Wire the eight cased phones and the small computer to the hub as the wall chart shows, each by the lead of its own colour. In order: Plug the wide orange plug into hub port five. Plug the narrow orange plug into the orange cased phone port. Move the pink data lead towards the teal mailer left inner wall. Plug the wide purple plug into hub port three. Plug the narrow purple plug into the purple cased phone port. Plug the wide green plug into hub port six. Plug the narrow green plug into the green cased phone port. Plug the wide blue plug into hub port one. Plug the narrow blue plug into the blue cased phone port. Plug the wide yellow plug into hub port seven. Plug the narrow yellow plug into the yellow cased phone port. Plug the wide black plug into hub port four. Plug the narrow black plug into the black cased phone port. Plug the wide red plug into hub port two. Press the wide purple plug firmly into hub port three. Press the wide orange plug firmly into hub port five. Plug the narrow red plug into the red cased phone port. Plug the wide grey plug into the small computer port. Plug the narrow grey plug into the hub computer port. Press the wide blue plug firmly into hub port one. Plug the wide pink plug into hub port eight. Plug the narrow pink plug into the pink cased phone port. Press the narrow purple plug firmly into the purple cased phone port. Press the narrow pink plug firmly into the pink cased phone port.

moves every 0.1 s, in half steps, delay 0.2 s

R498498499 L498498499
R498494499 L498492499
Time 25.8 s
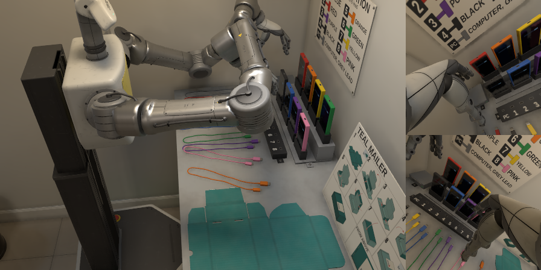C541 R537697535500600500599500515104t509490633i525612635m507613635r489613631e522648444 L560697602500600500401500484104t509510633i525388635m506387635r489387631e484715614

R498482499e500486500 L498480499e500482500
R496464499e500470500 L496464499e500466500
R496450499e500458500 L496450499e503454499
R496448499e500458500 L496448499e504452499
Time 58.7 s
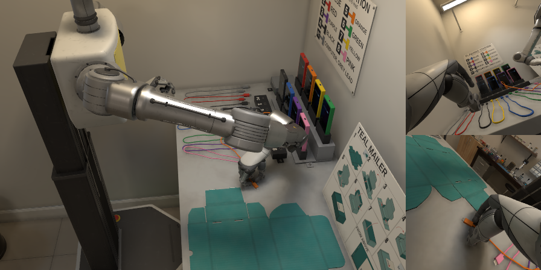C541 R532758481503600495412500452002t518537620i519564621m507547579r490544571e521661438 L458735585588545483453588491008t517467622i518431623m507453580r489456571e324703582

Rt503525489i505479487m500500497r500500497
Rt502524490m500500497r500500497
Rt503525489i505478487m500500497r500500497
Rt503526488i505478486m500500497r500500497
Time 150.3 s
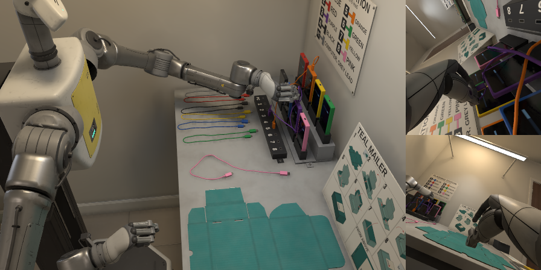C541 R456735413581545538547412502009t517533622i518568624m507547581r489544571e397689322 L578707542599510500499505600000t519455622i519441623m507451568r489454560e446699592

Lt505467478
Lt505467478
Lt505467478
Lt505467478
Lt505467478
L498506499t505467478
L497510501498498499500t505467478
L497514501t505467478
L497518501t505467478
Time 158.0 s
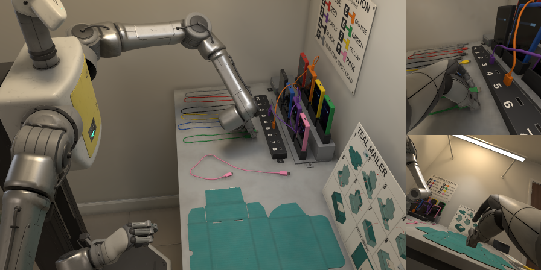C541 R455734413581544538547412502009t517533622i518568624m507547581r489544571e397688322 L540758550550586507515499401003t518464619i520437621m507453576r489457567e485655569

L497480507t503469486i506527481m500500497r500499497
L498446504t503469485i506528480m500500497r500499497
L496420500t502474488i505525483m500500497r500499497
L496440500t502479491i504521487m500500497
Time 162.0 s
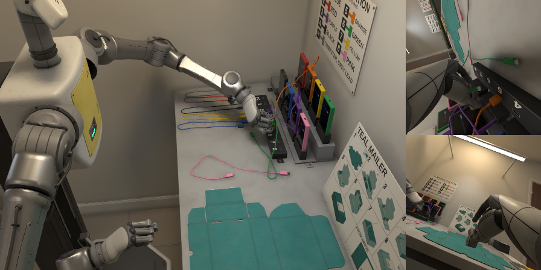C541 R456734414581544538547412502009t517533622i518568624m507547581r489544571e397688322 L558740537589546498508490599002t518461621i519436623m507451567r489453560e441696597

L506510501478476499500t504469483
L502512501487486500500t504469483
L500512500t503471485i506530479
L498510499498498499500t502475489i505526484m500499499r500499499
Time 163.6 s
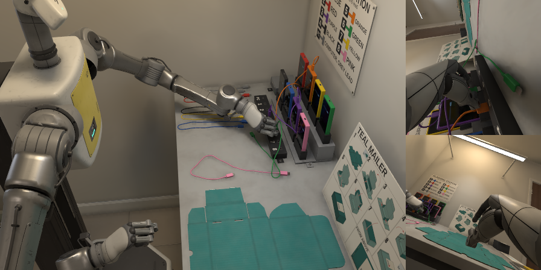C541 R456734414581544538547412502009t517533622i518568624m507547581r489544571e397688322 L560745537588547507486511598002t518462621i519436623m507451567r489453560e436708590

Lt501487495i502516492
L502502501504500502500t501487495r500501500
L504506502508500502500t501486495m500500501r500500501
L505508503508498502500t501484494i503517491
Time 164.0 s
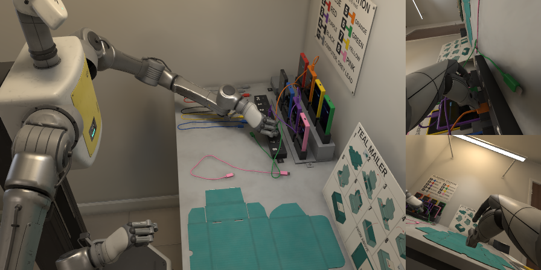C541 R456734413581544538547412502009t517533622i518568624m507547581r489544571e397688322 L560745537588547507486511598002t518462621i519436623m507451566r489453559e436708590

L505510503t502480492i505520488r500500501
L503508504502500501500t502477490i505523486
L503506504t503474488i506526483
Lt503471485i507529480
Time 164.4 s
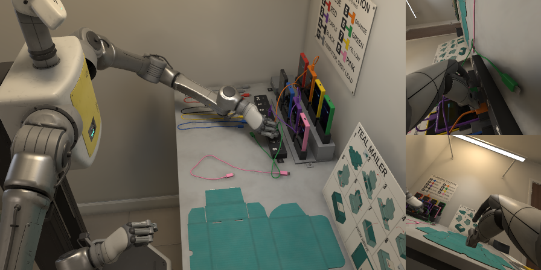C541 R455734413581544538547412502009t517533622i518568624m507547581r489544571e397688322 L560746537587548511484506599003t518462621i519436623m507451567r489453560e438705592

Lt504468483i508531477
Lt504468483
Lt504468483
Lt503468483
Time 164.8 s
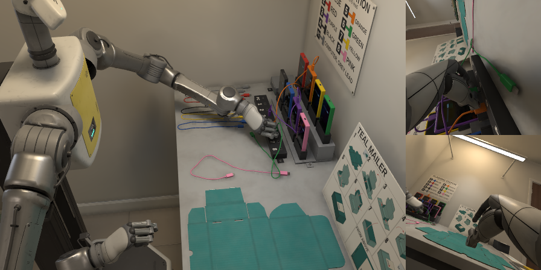C541 R455734413581544538547412502009t517533622i518568624m507547581r489544571e397688322 L560747537587548511484506599002t518462621i519436623m507451567r489453560e438705592

Lt503468483
L504508502498502499500t503468483
L505512503496500500500t503468483
L505518504496500500500t503468483
L505522504t503468483
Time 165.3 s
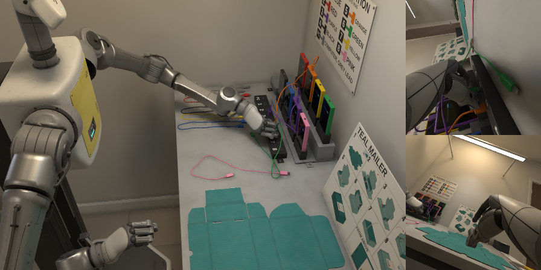C541 R455734413581544538547412502009t517533622i518568624m507547581r489544571e397688322 L560747537587547511484507598002t518462621i519436623m507451567r489453560e438706591

L505524503t503468483
L505526503t504468483i507531478
L505526503t504468483
Lt504468483
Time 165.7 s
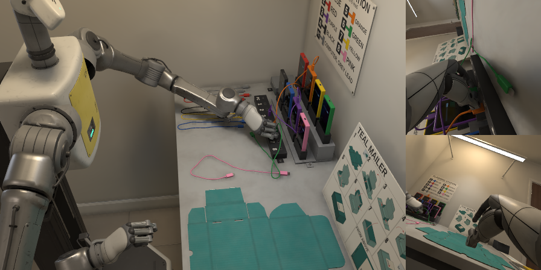C541 R455734413581544538547412502009t517533622i518568624m507547581r489544571e397688322 L560748537588547511483508598002t518462621i519436623m507451567r489453560e437708589

Lt504468483
Lt504468483
R504498502 Lt503472486i506527482
R504484502501500498500 L504512502t501488496i502513494
R501468503504500497500 L501502503t500501500i500500501
R499482502501500498500 L499500502i500499500
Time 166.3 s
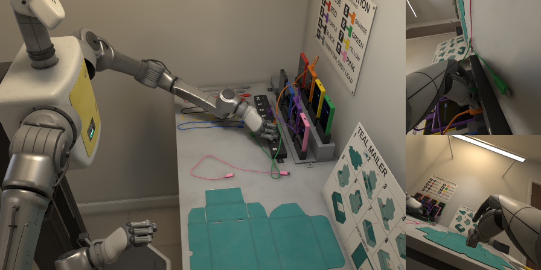C541 R455734413581544538547412502009t517533622i518568624m507547581r489544571e397688322 L560749537588547511483508598002t518462621i519436623m507451567r489453560e437709589

R499512502497500501500 Lt500501500i500499500
R497520501496500503500 Li500499499
R497510501
hold
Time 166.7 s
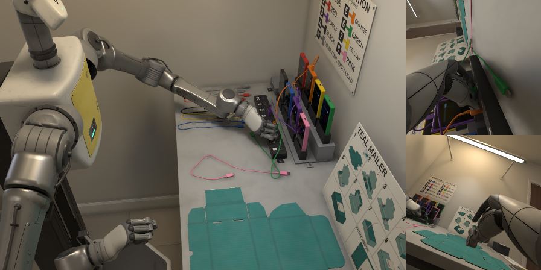C541 R455733414581544538547412502009t517533622i518568624m507547581r489544571e396688322 L560749537587548511484508598005t517463621i518434623m507451567r489453560e437708590

Li500501500
L491496500
L480490500t500501500
L470482499492498503500
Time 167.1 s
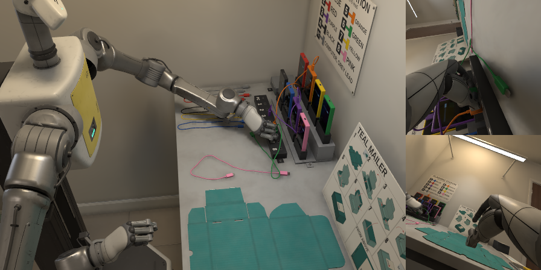C541 R455733414581544538547412502009t517533622i518568624m507547581r489544571e396688322 L560749537587548511484508598005t517464621i518434623m507451567r489453560e436708590

L466478497481490507500m500500501r500501501
L470482497469482514500t500501500i500499500m500501506r500502505
L478488499459474521500t500501501r500503507
L485492504455466521500m500500506r500502508
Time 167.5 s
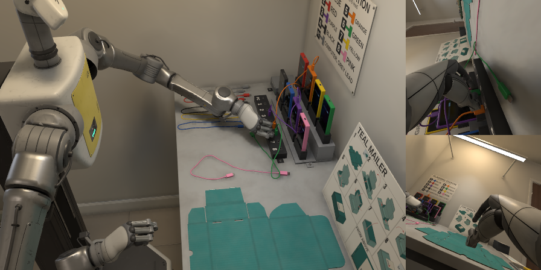C541 R455733414581544538547412502009t517533622i518568624m507547581r489544571e396688322 L554746537585552510478516596005t517464621i518434623m507451568r489454560e432705595

L485496504455462521500t500501501i500499501m499500506r500501506
L481498502458458520500m499501506r500500504
L481496502461456517500
L483498503464454516500m500500502r500500501
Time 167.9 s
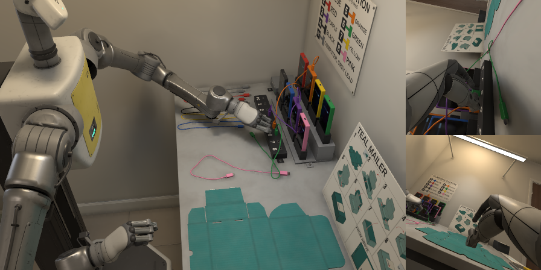C541 R455733414581544538547412502009t517533622i518568624m507547581r489544571e396688322 L550745538572568510452539578007t517465622i518433624m507452576r489456569e430705597

L483500503466454517500m500500502e496516489
L485500504467452518500
L485500504467450518500m500500501
L485500504470448517500
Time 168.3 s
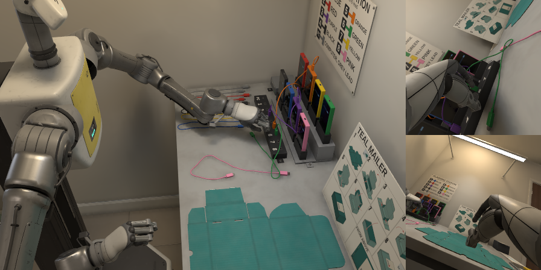C541 R455733414581544538547412502009t517533622i518568624m507547581r489544571e396688322 L546746538559580512425548545007t517465622i519432624m507453580r489456571e428708594

L484500506472448518500
L484502506474448519500e511532459
L487502505474448519500e518530453
L489502506475446519500e523530447
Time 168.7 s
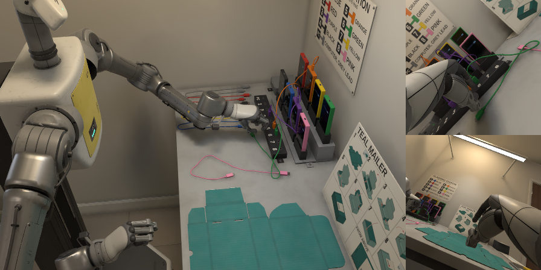C541 R455733414581544538547412502009t517533622i518568624m507547581r489544571e396688322 L543747539543590511410543503007t517465622i519432624m507453580r489456571e428715587

L487502505477446520500e527530442
L489504506478446523500e532526440
L490506507478448523500
L493508506483452523500
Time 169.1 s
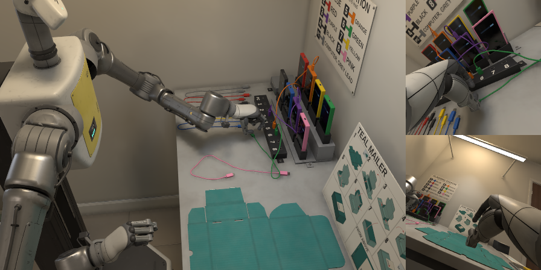C541 R455733414581544538547412502009t517533622i518568624m507547581r489544571e396688322 L540748540528596507410528466007t517465622i519432624m507453580r489456571e431720579

L496506505485456522500
L496506503489466519500
L496504503493476514500
R497498501 L498500504497486507500
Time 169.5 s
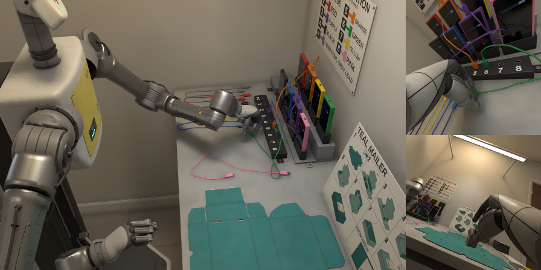C541 R455733413581544538547412502009t517533622i518568624m507547581r489544571e396688322 L537750541509600498427505431007t517465622i519432624m507453580r489456571e439724565

hold
hold
hold
L510512493
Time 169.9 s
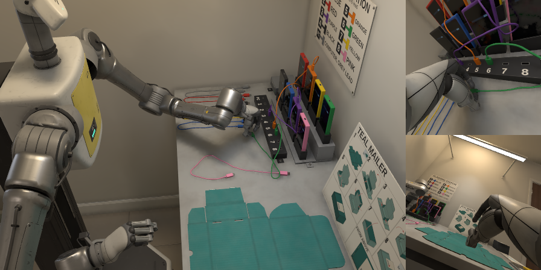C541 R455733413581544538547412502009t517533622i518568624m507547581r489544571e396688322 L537751541504600496433500425007t517465622i519432624m507453580r489456571e441724563

L518524489
L516528490
L506524496e504498495
L500522500
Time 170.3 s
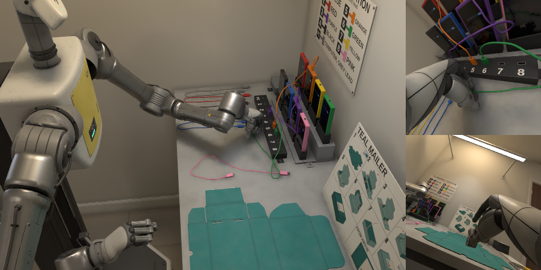C541 R455733413581544538547412502009t517533622i518568624m507547581r489544571e396688322 L540755539504600496433500426007t517465622i519432624m507453580r489456571e443724560

L498516504
L497512501
Li499499501
hold
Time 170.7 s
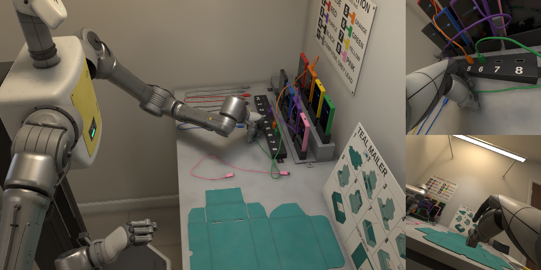C541 R455733413581544538547412502009t517533622i518568624m507547581r489544571e396688322 L540757539505600497433501426006t517465622i519433623m507453580r489456571e443724560

Lt500501501
Lt500500501
Lt500496501i500503502
Li500503501
hold
Lt501495500i501504501
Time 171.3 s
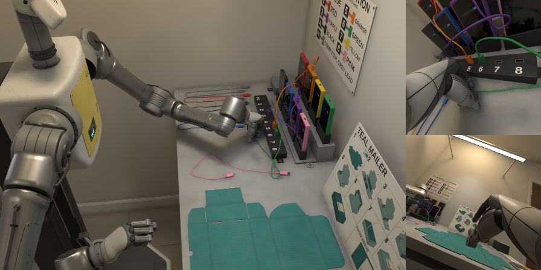C541 R455733413581544538547412502009t517533622i518568624m507547581r489544571e396688322 L540757539505600497433501426004t517464622i518434623m507453580r489456571e443724560

Li500503501
Lt501496500i500503501
Lt501496500i500503501
hold
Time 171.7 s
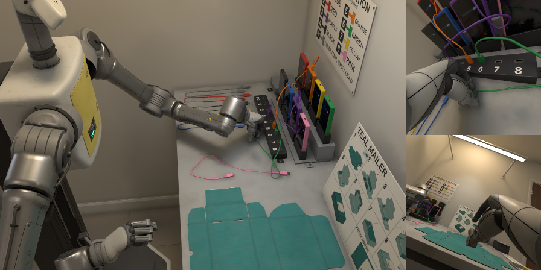C541 R455733413581544538547412502009t517533622i518568624m507547581r489544571e396688322 L541758539505600496433501426000t518458622i519439622m507453580r489456571e443724560

Lt500497501i500503502
Lt501497501
Lt501496500i500503501
Lt501495500i500504501
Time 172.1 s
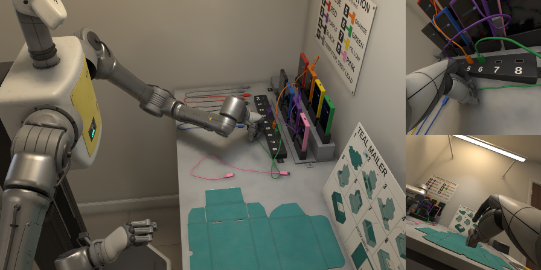C541 R455733413581544538547412502009t517533622i518568624m507547581r489544571e396688322 L541757539505600496433501426000t519456622i520441623m507453580r489456571e443724560

Lt501495500i500504500
Lt500499499i500501500
Lt502485493i503513493m500500498r500500499
Lt504472484i506525483m500500496r500500497
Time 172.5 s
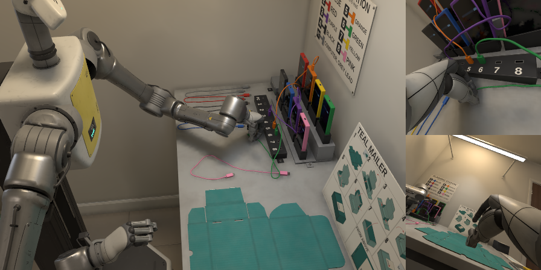C541 R455733413581544538547412502009t517533622i518568624m507547581r489544571e396688322 L541757539505600496433501426000t519455623i519441624m507453580r489456571e443724560

Lt505464476i506532474
Lt505465477i503530475m500500497r500500497
Lt505465477m500500497r500500497
L496506503t505465477m500500497r500500497
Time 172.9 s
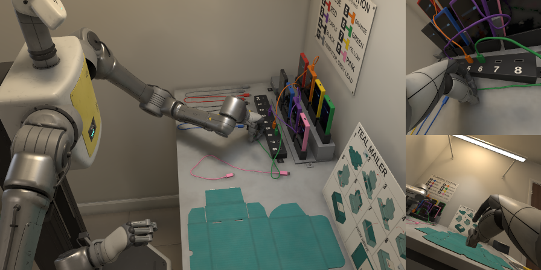C541 R455733413581544538547412502009t517533622i518568624m507547581r489544571e396688322 L540758539505600496433500426000t519454622i521443623m507453576r489456568e443724560

L496494503t505465478m500500497r500499497
L495478502t505465478m500500497r500499497
L495458506t505465477m500500497r500499497
L492450516t505465477m500500497r500499497
